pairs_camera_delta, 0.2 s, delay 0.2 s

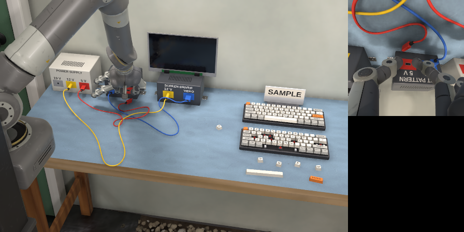R -174 -96 1746, -1 40 92, -100 -4 1, 17, tips 0 -18 176, 30 126 155, 0 22 178, -30 123 158. Camera 1822, 0 -81 -58

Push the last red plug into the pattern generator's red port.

position x=-3 y=+16 z=+4 rotation rx=-7.6 ry=+10.9 rz=+7.2 grip=+1 thumb thumb_x=+0 thumb_y=+0 thumb_z=+0 index index_x=+0 index_y=+0 index_z=+0 middle middle_x=+0 middle_y=+0 middle_z=+0 ring ring_x=+0 ring_y=+4 ring_z=-4
